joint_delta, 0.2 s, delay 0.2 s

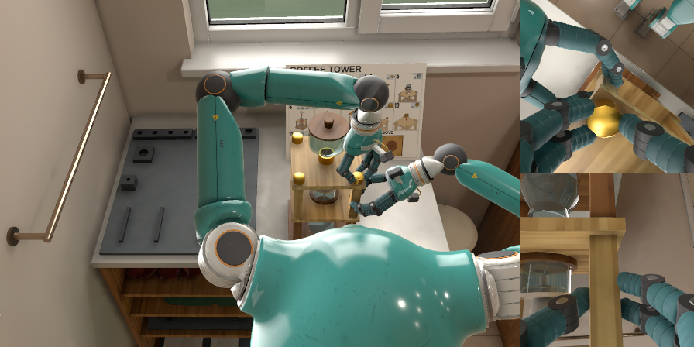R joints 50 56 -39 123 -72 57 50, 330 -16 1012, -15 83 -53, -98 -18 -1, 15, tips 0 -19 144, 12 14 146, -12 13 146. L joints 116 41 -73 108 -66 89 -139, 331 -7 1107, 0 0 -100, -62 79 0, 17, tips 0 17 144, 12 -18 146, -12 -16 146. Torso joints 484. Base. Camera -471 96 1971, 67 10 -74, 11 -99 -4

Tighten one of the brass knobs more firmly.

R500499500499501501496485t500529484i500472485m500477489 L500499501500501501498503t500502500i500498500m500498500 B500500500
